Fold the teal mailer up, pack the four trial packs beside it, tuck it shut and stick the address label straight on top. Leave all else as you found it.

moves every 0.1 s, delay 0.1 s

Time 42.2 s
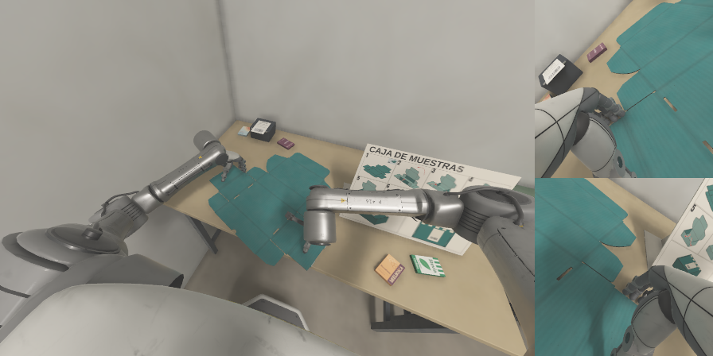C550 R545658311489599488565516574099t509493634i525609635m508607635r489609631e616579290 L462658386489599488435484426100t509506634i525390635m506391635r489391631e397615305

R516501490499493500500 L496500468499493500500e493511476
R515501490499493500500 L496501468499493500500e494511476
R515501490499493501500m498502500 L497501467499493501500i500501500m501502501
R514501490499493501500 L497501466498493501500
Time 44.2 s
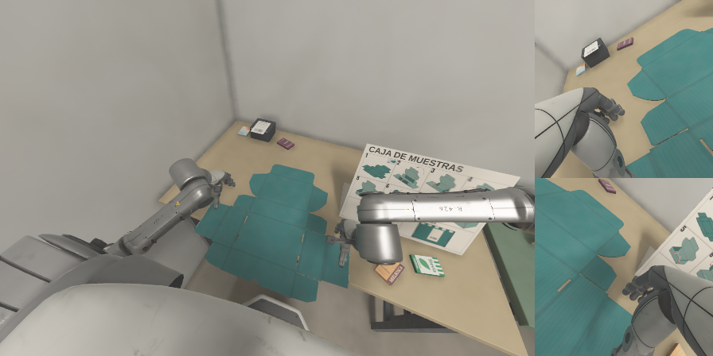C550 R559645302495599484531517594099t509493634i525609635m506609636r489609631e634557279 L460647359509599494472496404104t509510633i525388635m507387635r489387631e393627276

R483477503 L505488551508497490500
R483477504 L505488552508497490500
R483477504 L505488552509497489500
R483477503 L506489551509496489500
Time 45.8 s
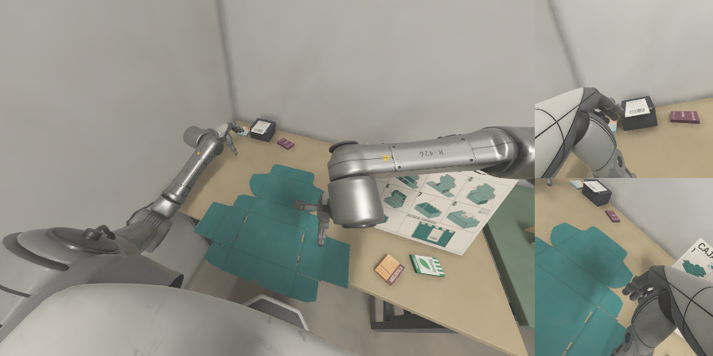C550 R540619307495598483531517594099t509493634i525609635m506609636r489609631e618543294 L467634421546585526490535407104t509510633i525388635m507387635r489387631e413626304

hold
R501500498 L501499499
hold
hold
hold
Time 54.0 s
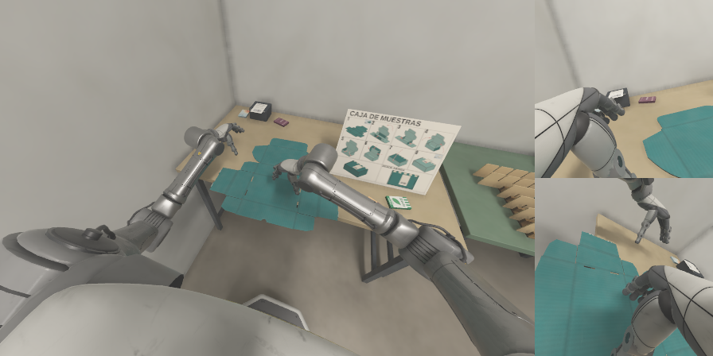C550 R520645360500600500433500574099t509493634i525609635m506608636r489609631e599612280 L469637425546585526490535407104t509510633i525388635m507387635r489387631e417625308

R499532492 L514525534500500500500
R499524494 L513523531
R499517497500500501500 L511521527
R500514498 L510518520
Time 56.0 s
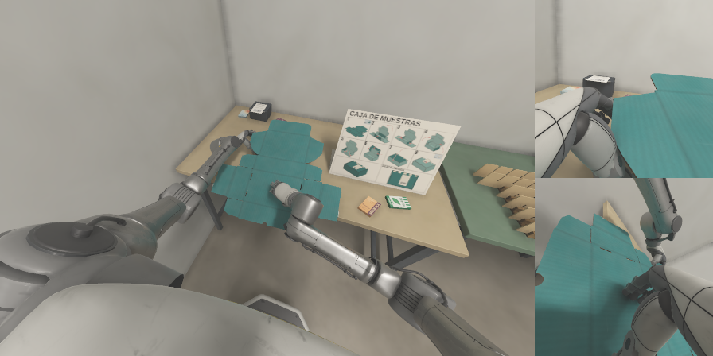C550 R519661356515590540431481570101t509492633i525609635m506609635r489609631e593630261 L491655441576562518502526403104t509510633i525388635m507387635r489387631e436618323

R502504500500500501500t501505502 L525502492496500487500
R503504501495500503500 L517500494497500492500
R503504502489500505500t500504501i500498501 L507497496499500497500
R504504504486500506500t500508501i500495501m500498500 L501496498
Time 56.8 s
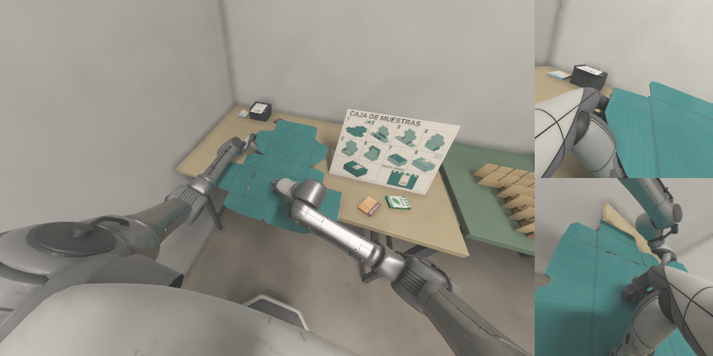C550 R519660357505598517433491574090t510501635i525603636m506610634r489609631e596622271 L499654438585550514505520402104t509509633i525388635m507387635r489387631e438619322

R504507502485500504500t499500500i500501500m501497502 L500492497499501500500
R503507500489500502500t499495499i500503500m501498502 L501479492496505501500
Rt499494499i500503500 L501465485493510502500
Rt499495499i500502499 L499461477492512502500t500501499
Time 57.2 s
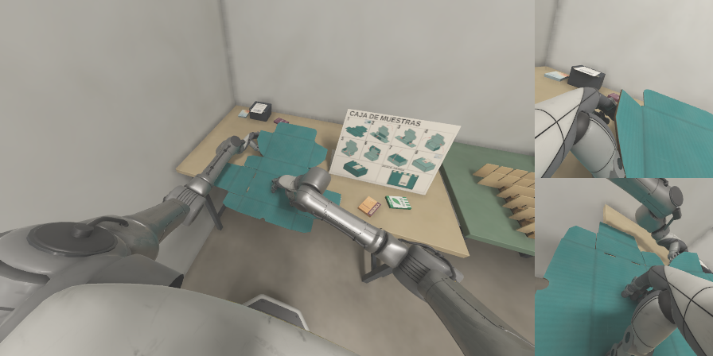C550 R519660358498600503433497574090t510501635i525605637m506608634r489609631e596618274 L499649436586550508499517401104t509509633i525388635m507387635r489387631e433619322

R502509497t499493499i500503499m501501502 L498465470492512502500t500501499
L497472464493512503500t500501499
L496480460493511504500t500501500
Rm501500502 L495488457494509507500t500499500
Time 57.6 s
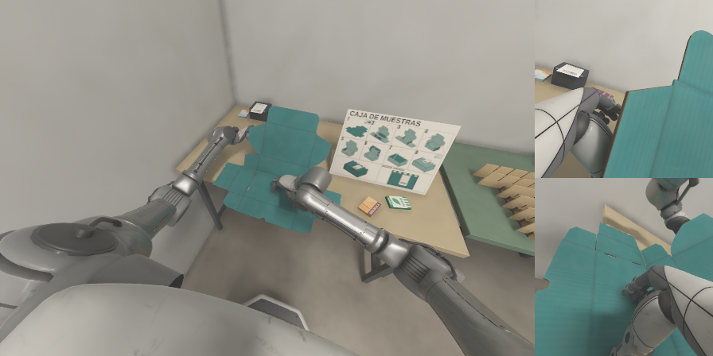C550 R519661358498600503433497574099t509494634i525608636m507609635r489609631e596619274 L498636422584554488482507402104t509508633i525388635m507387635r489387631e422618318

R501505498498500498500 L494495456496508509500
R501505497502501494500t500500499 L494500463498505507500t500499500
R500506496507501490500 L494504471500503505500
R499506495510500489500 L495507476501501505500
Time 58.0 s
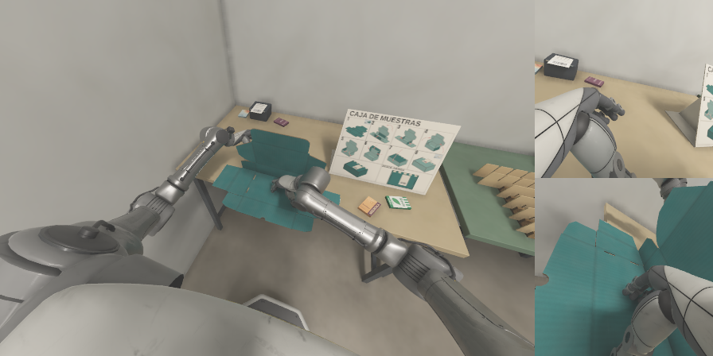C550 R519661358503600506433498574099t509494634i525609636m508609635r489609631e595620274 L495634406576561479474500404100t510503634i525388635m507387635r489387631e412620311

R499506495511500488500m498499501 L495508477501500505500
R500505496512500488500e495507495 L496510478501501504500
R500506496512500489500 L496512480501501504500
R500506497512500489500m500500499 L496515481501500505500
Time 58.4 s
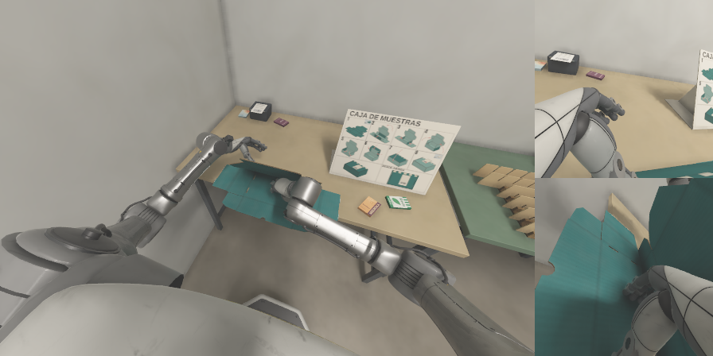C550 R519661357519595524432495573100t509493633i525610635m506609636r489609631e593622271 L493638397572567480473500404099t510502634i525388635m507387635r489387631e408623305

R499506497511500490500 L497515482501500505500
R501505498507501494500i501498500 L498512487
Rt500502501i502497500
R502504501500501500500 L501507496
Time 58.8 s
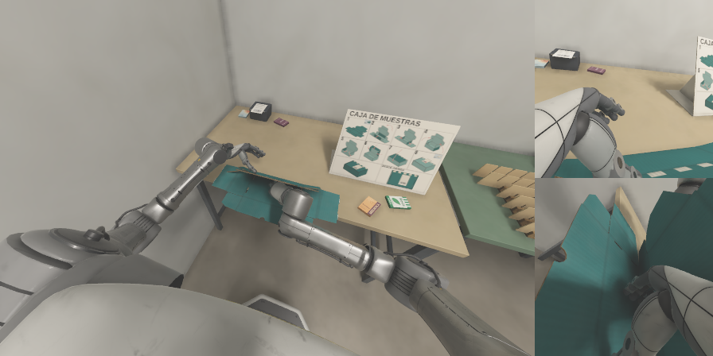C550 R519661357530588536431494572101t509492633i524611635m506609635r489609631e591625270 L491642392568571481473500404090t511493635i525388635m507387635r489387631e406624302

Rt500502501
Rt500503501i502496501
R503504500
R503504500498501501500i502496502 L502504500501500499500
R503504501495501504500i502495502 L505495513500500496500
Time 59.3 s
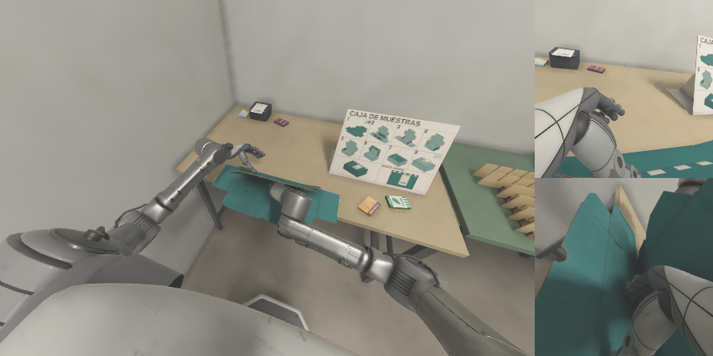C550 R518661357530588536431494572101t509493634i524610634m506609635r489609631e591625270 L491642392568571480473499404089t511493635i525388635m507387635r489387631e406624302

R504503502491501508500t500503501 L509484529500500492500
R504503502489501509500i502495501 L511480541500499490500
R504504501489501509500t501504501 L511483544500498491500
R504504501489501508500 L509491541500497492500
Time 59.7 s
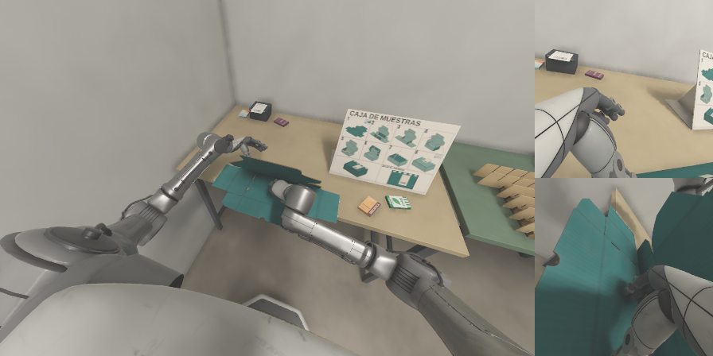C550 R519661357521594526432495573101t509492634i525609635m506609635r489609631e593623271 L495636404575562479473500404101t510505633i525388635m507387635r489387631e413620313

R504504501489500508500 L508498538502496493500
R504504501489500509500t501505501 L506503534503494494500
R503504500489500509500i501495502 L505507531504492495500t500501500
R503504500489500508500 L505509529504492496500t500502499
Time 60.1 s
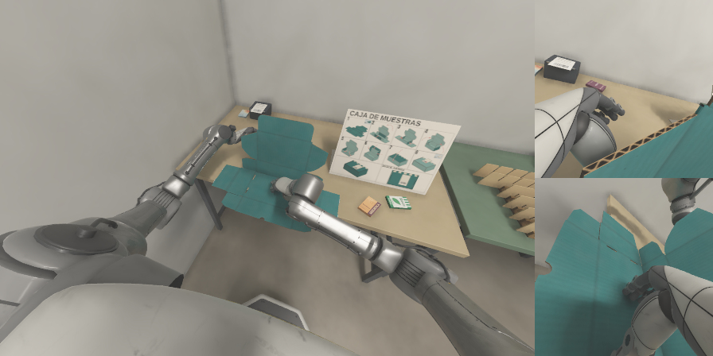C550 R519661357509599512433497574101t509492633i525609635m506609635r489609631e595620273 L498636420582555484479504402102t509506633i525388635m507387635r489387631e422617320

R503504500490500508500i501495501 L501509526504493498500t501496501i500505501m500502500r500502500
R502504499493500505500t501505501 L484508519502498504500t501492501i500508501m500506500r500505500
Ri500497500m501500501 L465508510500503511500t502489501i500511500m500509500r500508500
Rt501504500i499499500m501499501 L454506506499506515500t502489500i500510500m500511500r500510500
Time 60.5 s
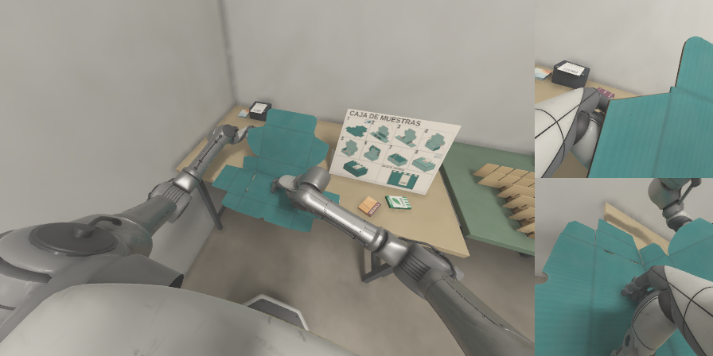C550 R519660358499600501433498574097t509494634i526605636m506610635r489609631e596618275 L493640429582557490483507402092t510501634i525394636m507391635r489390631e424613324

Ri499500500 L452506502498507515500t501497500i500510500m500511500r500511500
Ri499501500m502499501 L456505494499506516500t500497500i500505500m500506500r500511500
Rt500503501i499502500 L460506483501504517500i500504500m500505500r500505500
Rm502499502 L465506472503502517500t500497500m500501500r500504500
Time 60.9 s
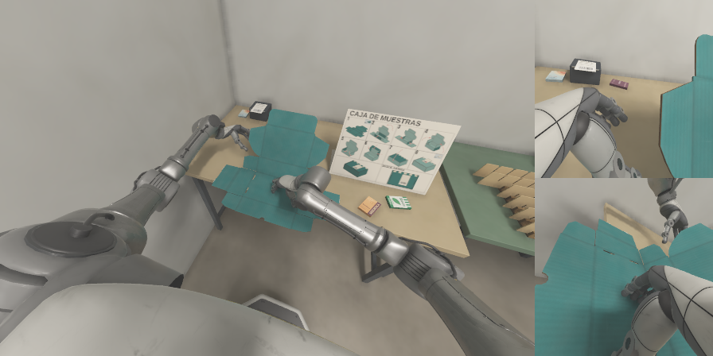C550 R519660357499600502433498574097t510495633i525605636m506609635r489609631e597618274 L474644428566573483474501403074t511494634i525405635m507402635r489404631e413607325

Rt500502501i500502499m502498502 L470506465504501516500t500487500i499507500m500504500r500501500
Ri500502499 L481511461504500516500t500499500i500501500
L493516461504500516500i500499500
Rt500501500 L510522463504501514500
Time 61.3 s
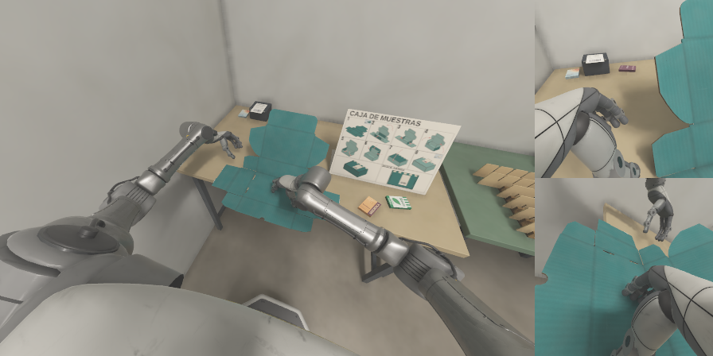C550 R519660358499600502433498574097t510495634i525608635m506609635r489609631e597618275 L462649414546588488474500404064t512487634i525409635m507406635r489405631e400612312

Rm503498501 L520523468503501512500
L517516480
Rt500500501 L508506492500500502500t500501500
hold
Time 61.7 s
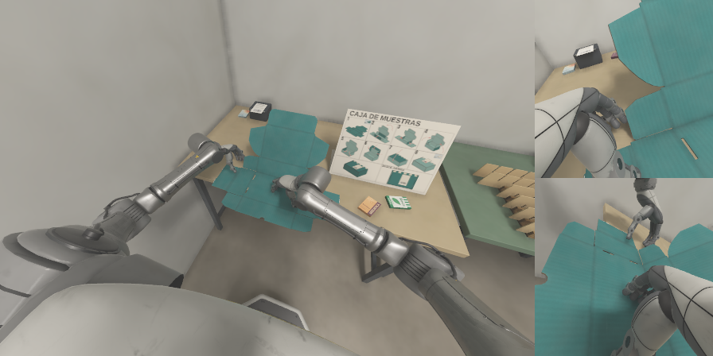C550 R519660358499600502433498574098t510495634i525608635m506609636r489609631e596618275 L466657404533594491473500404068t512491634i525407635m507407635r489405631e400617307

Rt500499500
L502498499500501500500
Rt500499499 L508496498500504500500
L513493494500507501500
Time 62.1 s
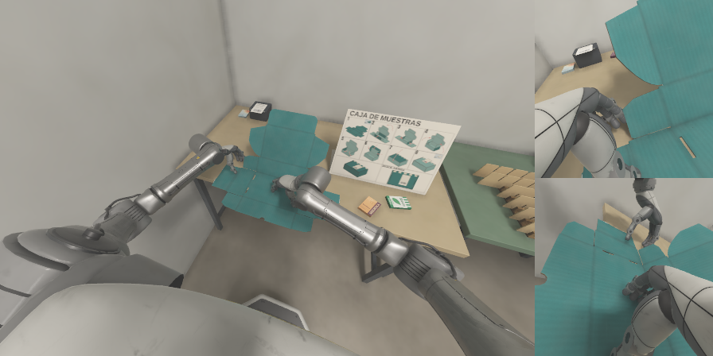C550 R519660358499600502433498575098t509494634i525608635m506609635r489609631e597618275 L467657403533594490472500404069t512492634i525407635m507407635r489405631e400616307

Rm502499500 L509487483
L503482470501503501500i502500500
Rm502503500 L505484463
Rm502503501 L513488462500501502500
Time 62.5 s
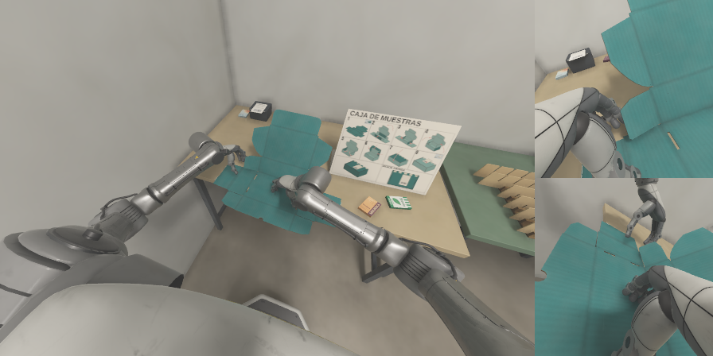C550 R519660358499600502433498574097t509494633i525608635m507606635r489609631e597618275 L470650393531595490467501406069t512492634i525406635m507407635r489405631e396616303

Rm502504501 L522494465500500504500i501501500
Rt500499500 L530499470501501506500
L537505479503501510500
Rm501505501 L541509489504501514500
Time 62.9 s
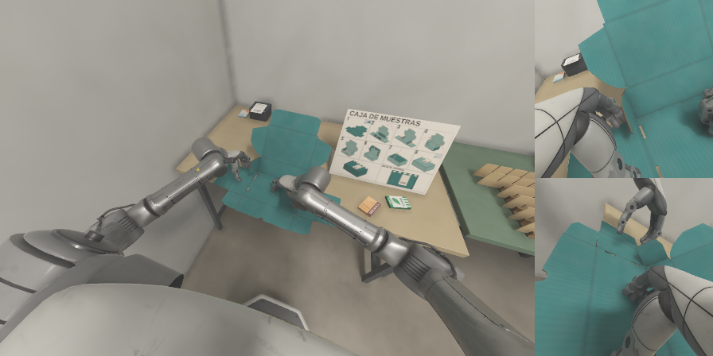C550 R519660358499600502433498574097t509494634i525608635m507606635r489609631e597618275 L479649382524597492467500406069t512492634i525406635m507407635r489405631e400621301

L540513501504501512500
L533513508503500507500
Rm501506501 L507502501501500502500
L481489492499500498500
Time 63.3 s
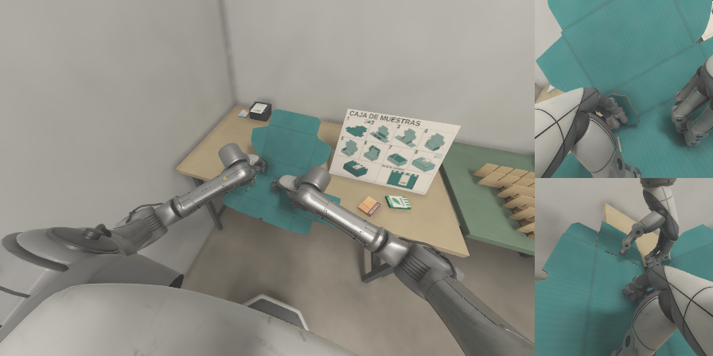C550 R519660358499600502433498574098t509494634i525608635m507606635r489609631e596618275 L493654383510599496467500406069t512492634i525407635m507407635r489405631e411624306

Rt500499500m501507501 L466486493498500493500
L464490500496500488500
Rm501507500 L463494511495500487500i499499500
R501504500m501507500 L462495518497501489500t500499500i499502500m500502500r500502500
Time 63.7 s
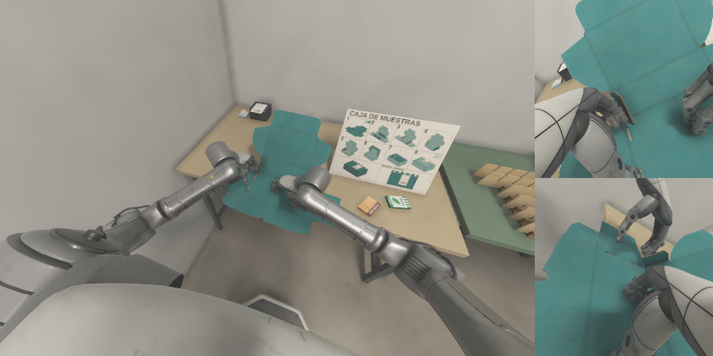C550 R519660358499600502433498574099t509493634i525608635m507607636r489609631e597618275 L478649383524597491467500406069t512492634i525407635m507407635r489405631e398620300

R502497503497498499500m501508500 L462492507506501493500t501496500i499505500m500505500r500505500
R503489506497495499500m500508500 L464488490514501497500r500505500
R504487510499492499500 L471489475519502498500t500499500i500501500m500500501
R506491512500490499500t500501500m499496500 L482491466520503498500t500492500i500505500m500502500
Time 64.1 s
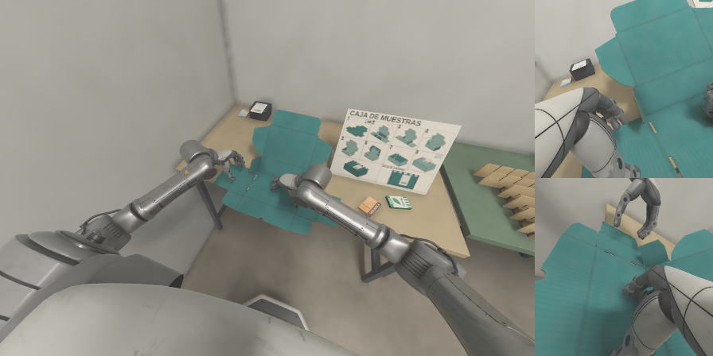C550 R520658359499600500430500571103t509493634i525608635m507615636r489609631e598614278 L465646382530595503465514407061t512489634i524411635m507411635r489410631e386618285

R507496514499490500500m499494500 L499497456519504497500t500499500i501500500m500501500
R507498516499490500500 L513503448518505496500t500497500i500502500
R507500516500490500500 L520506444518506495500t500502500i500498500
R506501514500490500500 L521505443518506495500
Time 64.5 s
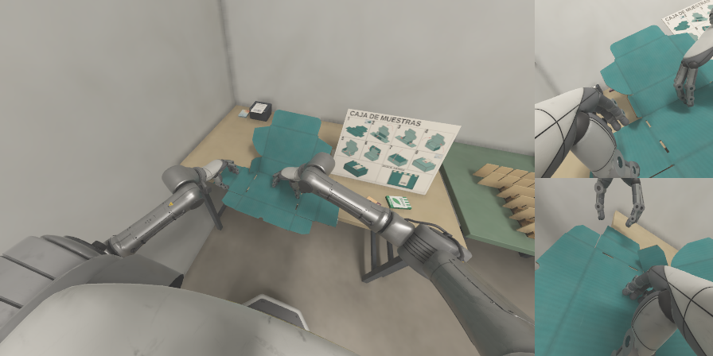C550 R523657366500600499420501559099t509494634i525608635m506610636r489609631e598606285 L465645365536590526461540417057t513486634i525413635m507412635r489411631e387626257

R505503511500492500500 L521505444518505495500
R504505508500494500500 L523508446517505494500
R502507504 L528517455516506492500
R501508502501499500500 L534526464514507490500
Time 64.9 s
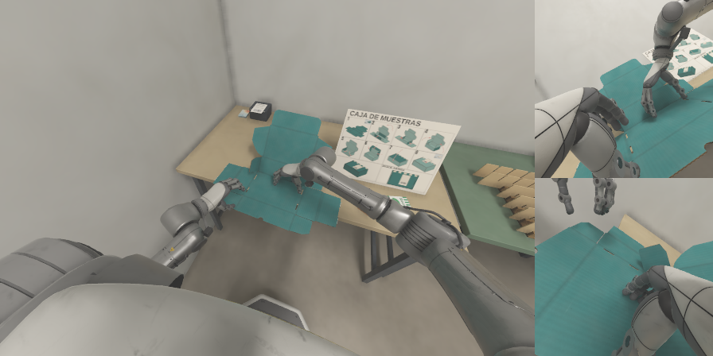C550 R524659371500600499414501550099t509494634i525608635m506609636r489609631e596603289 L474648344545577545459562433059t512487634i525412635m507412635r489411631e396630230

R501510500 L538533472513508488500
R502511499 L536533477511507488500
R502511499499500499500 L524522486506505492500
hold
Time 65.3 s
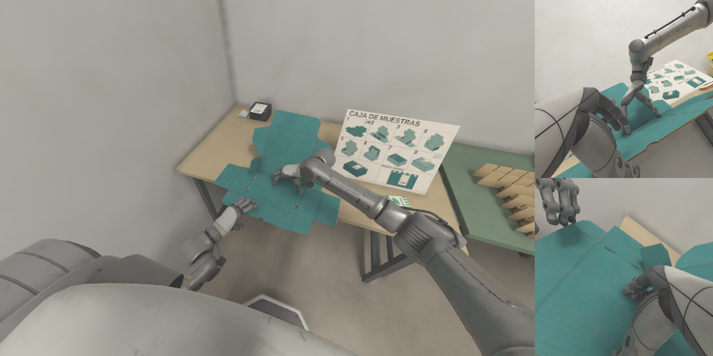C550 R524661373499600501413498550099t509494634i525608635m507608634r489609631e595604289 L489660334560560552464579450059t512487634i525412635m507412635r489411631e403633226

L503501499500501499500
hold
hold
Rm499502502
